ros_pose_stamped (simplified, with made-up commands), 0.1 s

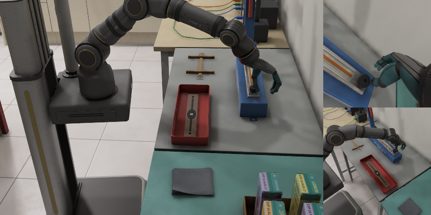R 624 -205 89, 0 0 -100, 98 -21 0, 32, tips 9 22 103, 18 66 105, 4 66 105. Base. Camera 307 -1333 729, -1 85 -52, 100 -1 -4
pose: {position: {x: 0.6239, y: -0.2051, z: 0.0892}, orientation: {x: -0.779, y: -0.627, z: -0.001, w: 0.000}}
gripper: {position: 0.0315}
thumb: {thumb_x: 0.0089, thumb_y: 0.0221, thumb_z: 0.1034}
index: {index_x: 0.0181, index_y: 0.0662, index_z: 0.1052}
middle: {middle_x: 0.0036, middle_y: 0.0663, middle_z: 0.1051}
base: {forward: 0.0000, left: 0.0000, turn_left: 0.000}

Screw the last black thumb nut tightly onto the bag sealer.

pose: {position: {x: 0.6106, y: -0.1952, z: 0.0887}, orientation: {x: -0.778, y: -0.628, z: -0.001, w: 0.001}}
gripper: {position: 0.0431}
thumb: {thumb_x: 0.0079, thumb_y: 0.0101, thumb_z: 0.1044}
middle: {middle_x: 0.0037, middle_y: 0.0662, middle_z: 0.1050}
base: {forward: -0.0001, left: 0.0001, turn_left: 0.001}
